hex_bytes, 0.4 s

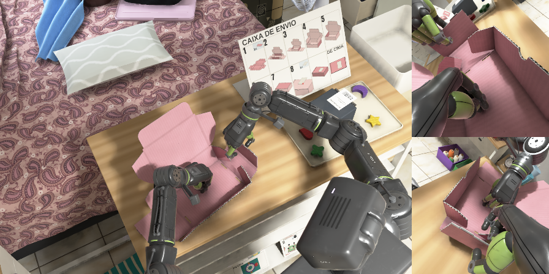R 47 1260 840, 6 100 5, -78 8 -62, 23, tips 17 20 107, 17 71 108, 6 43 71, -10 41 62, -22 40 56. L -80 1336 745, 3 100 4, -75 5 -65, 0, tips 13 -57 117, 20 -37 119, 5 -39 119, -10 -43 56, -22 -42 51. Base. Camera 1347, -4 81 58, 100 5 0

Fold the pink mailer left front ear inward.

8027F4799800800800C928008008008008008008007F680D80280380B7F7802811800800800800800800FFF800800800800800800800800800800800800800800800800800800
